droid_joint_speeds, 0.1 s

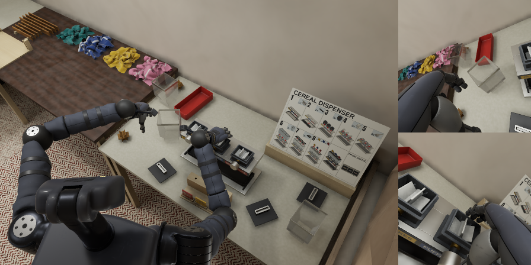R joints 34 15 -21 97 -7 -94 44, 631 -239 213, 11 -6 -99, 86 -49 12, 96, tips 15 -18 120, 21 109 122, 4 109 124, -12 108 120, -28 107 101. L joints 94 25 -95 86 61 -69 66, 651 69 308, 0 1 -100, -100 3 0, 77, tips 15 -1 124, 24 -92 126, 6 -93 126, -10 -40 66, -22 -39 59. Torso joints 734. Base. Camera -195 -320 1337, 61 11 -78, 12 -99 -5

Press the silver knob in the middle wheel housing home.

[0.00, 0.00, 0.00, 0.00, 0.00, 0.00, 0.00, 0.00, 0.000, 0.040, 0.023, 0.000, -0.033, 0.000, 0.000, -0.036, -0.005, 0.000, -0.031, -0.002, -0.002, -0.027, 0.013, 0.00, 0.00, 0.00, 0.00, 0.00, 0.00, 0.00, 0.20, 0.000, 0.000, 0.000, 0.000, 0.000, 0.000, 0.000, 0.000, 0.000, 0.000, 0.000, 0.000, 0.000, 0.000, 0.000, 0.000, 0.000, 0.000, 0.00]
